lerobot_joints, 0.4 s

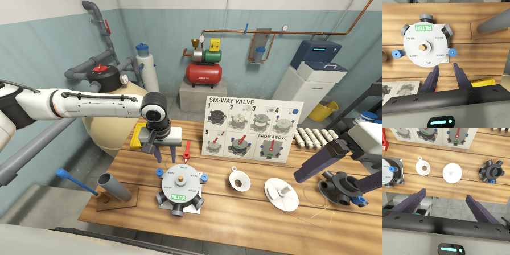R joints 127 74 -109 130 108 -96 56, 320 -299 279, 0 0 -100, 0 -100 0, 128. L joints 88 40 -97 115 84 -84 -96, 395 151 130, 0 2 -100, -16 99 2, 46. Torso joints 397. Base. Head 9 46. Camera 149 13 587, 69 11 -72, 16 -99 0
{"right_j1.pos": 127.3, "right_j2.pos": 74.2, "right_j3.pos": -109.4, "right_j4.pos": 130.4, "right_j5.pos": 108.3, "right_j6.pos": -96.3, "right_j7.pos": 55.6, "right_grip.pos": 100, "left_j1.pos": 87.6, "left_j2.pos": 40.5, "left_j3.pos": -97.3, "left_j4.pos": 115.0, "left_j5.pos": 84.2, "left_j6.pos": -83.8, "left_j7.pos": -95.8, "left_grip.pos": 36, "t1.pos": 396.9, "forward.pos": 0.0, "left.pos": 0.0, "turn_left.pos": 0.0, "pan.pos": 8.9, "tilt.pos": 46.1}

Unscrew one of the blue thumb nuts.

{"right_j1.pos": 127.2, "right_j2.pos": 74.2, "right_j3.pos": -109.5, "right_j4.pos": 130.5, "right_j5.pos": 108.0, "right_j6.pos": -96.1, "right_j7.pos": 55.6, "right_grip.pos": 100, "left_j1.pos": 89.3, "left_j2.pos": 45.1, "left_j3.pos": -98.5, "left_j4.pos": 122.6, "left_j5.pos": 84.5, "left_j6.pos": -83.4, "left_j7.pos": -133.5, "left_grip.pos": 36, "t1.pos": 398.7, "forward.pos": -0.1, "left.pos": 0.2, "turn_left.pos": 0.0, "pan.pos": 9.0, "tilt.pos": 46.1}
